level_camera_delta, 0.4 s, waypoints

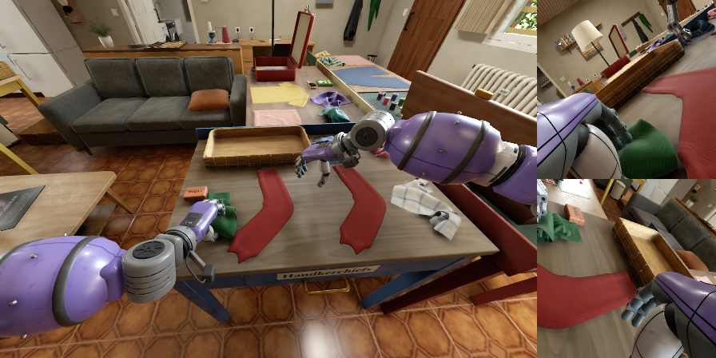R 128 389 393, 0 100 0, -77 0 64, 53, tips 15 13 124, 21 80 125, 4 81 125, -13 80 122. L -142 439 263, 6 93 37, -14 37 -92, 47, tips 15 -16 125, 21 -78 125, 4 -78 126, -13 -78 122. Base. Head -5 45. Camera 1266, 0 71 71, 100 0 0

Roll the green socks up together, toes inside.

R500500500500500500499t500500500i500500500m500500500r500500500 L500502504500500500486t500494500i500508500m500509500r500508500 B500500500 E500501
